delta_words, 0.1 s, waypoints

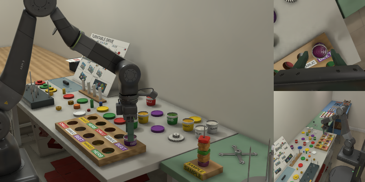R -38 560 1232, 0 100 0, 11 0 -99, 68. Base. Camera 629, -1 31 95, 100 2 0

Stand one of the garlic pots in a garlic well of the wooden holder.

R right 57 up 18 away 20 tipaway 0 B500500500
